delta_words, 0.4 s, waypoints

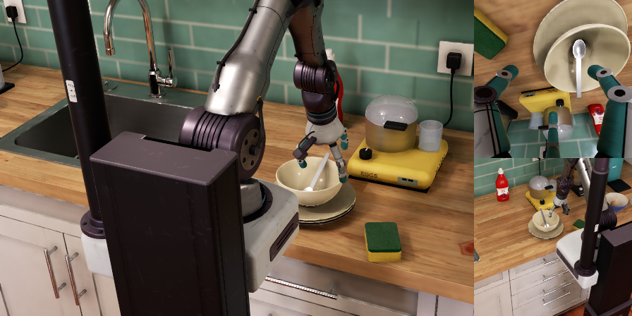R 145 732 1268, 14 96 23, -35 -17 92, 97, tips 0 -55 124, 48 28 124, -48 28 123. Camera 874, -3 49 87, 100 7 0

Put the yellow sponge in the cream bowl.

R right 66 down 10 near 89 tipnear 9 cw 17 tipleft 8 open 2t500499500i501501500m500501500
